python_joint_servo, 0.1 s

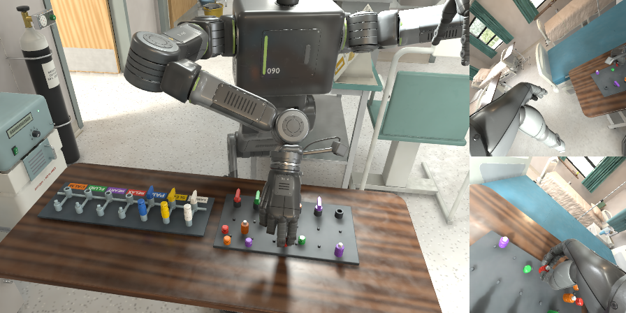R joints 103 24 -114 100 -123 73 -78, 532 -84 906, 0 0 -100, 96 -26 0, 8, tips 15 36 124, 24 59 125, 6 59 125, -10 41 63, -21 39 57. L joints 120 65 -65 121 95 -107 56, 354 269 1225, 0 0 -100, -100 0 0, 96, tips 15 12 123, 21 -106 124, 4 -106 125, -13 -107 122, -28 -104 102. Torso joints 284. Base. Camera 1052 -239 1476, -82 8 -57, 9 100 0
right.servo_j([1.793, 0.416, -1.990, 1.754, -2.151, 1.266, -1.354])
right.gripper.move(0.008)
right.move_thumb(0.015, 0.036, 0.124)
right.move_index(0.024, 0.059, 0.125)
right.move_middle(0.006, 0.059, 0.125)
right.move_ring(-0.010, 0.041, 0.063)
right.move_little(-0.021, 0.039, 0.057)
left.servo_j([2.098, 1.128, -1.126, 2.105, 1.662, -1.862, 0.976])
left.gripper.move(0.096)
left.move_thumb(0.015, 0.012, 0.123)
left.move_index(0.021, -0.106, 0.124)
left.move_middle(0.004, -0.106, 0.125)
left.move_ring(-0.013, -0.107, 0.122)
left.move_little(-0.028, -0.104, 0.102)
torso.move(0.284)
base.move(0.000, 0.000, 0.000)

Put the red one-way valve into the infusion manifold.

right.servo_j([1.863, 0.457, -1.957, 1.790, -2.082, 1.293, -1.414])
right.gripper.move(0.000)
right.move_thumb(0.016, 0.054, 0.118)
right.move_index(0.023, 0.051, 0.123)
right.move_middle(0.005, 0.050, 0.121)
right.move_ring(-0.010, 0.041, 0.060)
right.move_little(-0.020, 0.040, 0.054)
